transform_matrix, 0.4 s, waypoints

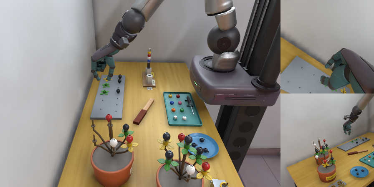R 508 63 125, -1 0 -100, 100 1 -1, 12, tips 15 28 124, 15 66 126, 6 44 74, -10 40 66, -22 39 59. Camera 382 782 522, -2 -84 -54, -100 0 3
matrix: -0.012 1.000 -0.011 0.508 1.000 0.012 0.001 0.063 0.001 -0.011 -1.000 0.125; gripper: 0.012; thumb: 0.015 0.028 0.124; index: 0.015 0.066 0.126; middle: 0.006 0.044 0.074; ring: -0.010 0.040 0.066; little: -0.022 0.039 0.059

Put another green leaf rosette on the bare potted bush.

matrix: 0.063 0.998 0.000 0.521 0.998 -0.063 0.002 -0.002 0.002 0.000 -1.000 0.061; index: 0.015 0.066 0.125; middle: 0.006 0.043 0.074; little: -0.021 0.039 0.060
